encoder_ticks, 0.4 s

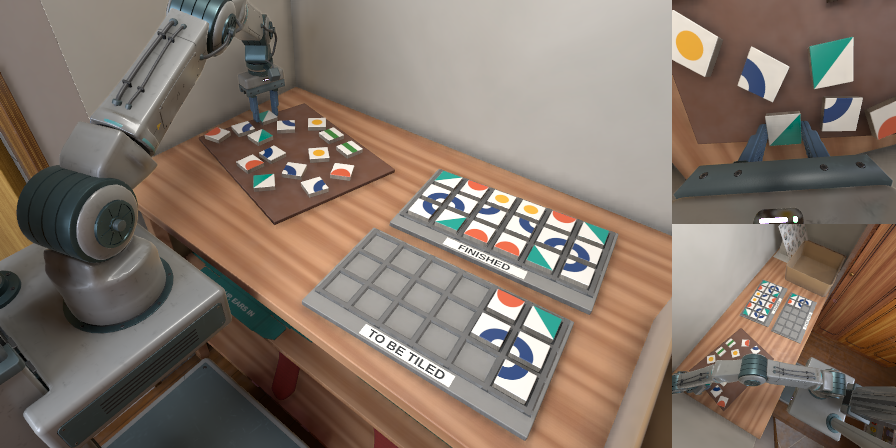R joints -18 63 19 57 -20 63 -40, 664 302 849, 0 -1 -100, -97 24 0, 47. Torso joints 507. Base. Camera -75 -561 1456, 57 47 -67, 64 -77 0
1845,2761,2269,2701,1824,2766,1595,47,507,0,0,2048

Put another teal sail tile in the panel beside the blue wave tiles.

1853,2731,2272,2721,1829,2776,1592,37,507,0,0,2048
